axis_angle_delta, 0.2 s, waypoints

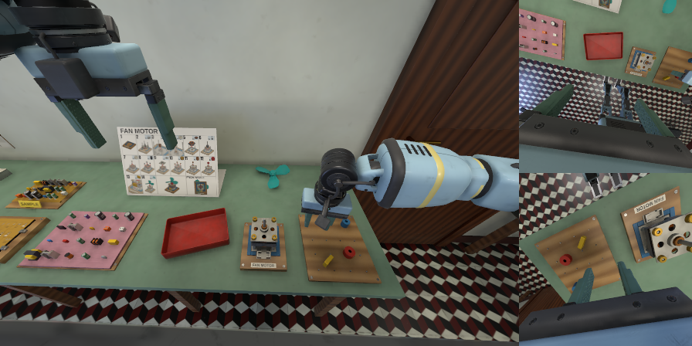R 424 -154 163, 1 -1 -100, 17 99 -1, 44. L 377 212 464, 0 0 -100, 0 -100 0, 110. Base. Head 2 42. Camera 145 3 608, 74 3 -67, 3 -100 0

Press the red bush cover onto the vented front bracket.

right position: -0.6 -4.8 -2.5; rotation: 0.00 0.03 1.00 16.2
left position: 0.0 0.0 0.0; rotation: 0.74 0.67 0.11 0.1
base: 0.0 0.0 0.0
